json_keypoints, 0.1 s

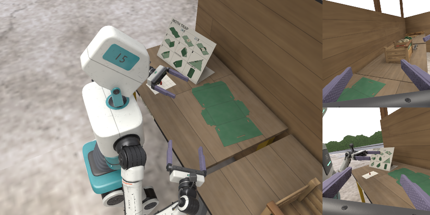R 280 -257 307, 40 91 -7, 86 -40 -31, 128. L 418 95 289, 58 -81 -7, -82 -58 -5, 128. Base. Camera -45 -792 1284, 24 61 -76, 92 -38 -1
{"right": {"points": [232.0, -367.0, 315.0, 216.1, -227.8, 329.9, 343.5, -286.9, 283.4]}, "left": {"points": [349.2, 192.4, 297.3, 358.0, 52.2, 285.6, 478.9, 137.3, 292.2]}, "base": [0.0, 0.0, 0.000]}

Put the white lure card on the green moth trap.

{"right": {"points": [231.3, -367.7, 315.0, 216.2, -228.3, 329.9, 343.3, -288.1, 283.4]}, "left": {"points": [349.3, 192.2, 297.3, 358.1, 52.0, 285.5, 479.0, 137.1, 292.2]}, "base": [0.3, 0.0, 0.090]}
